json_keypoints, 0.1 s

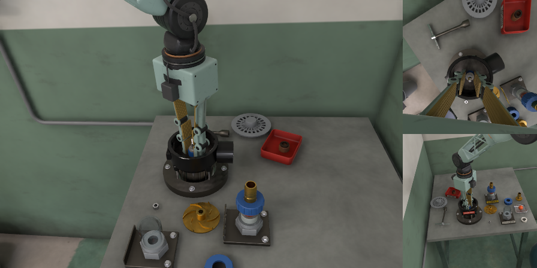R 830 590 895, 1 0 -100, 81 -59 0, 26. Camera 941 -37 1426, -11 78 -61, 99 9 -6
{"arm": {"points": [829.3, 590.0, 1014.5, 811.2, 604.1, 894.5, 848.6, 576.7, 894.6]}}

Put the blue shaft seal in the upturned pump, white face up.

{"arm": {"points": [829.1, 590.0, 1014.5, 805.7, 608.1, 894.5, 853.8, 572.8, 894.6]}}
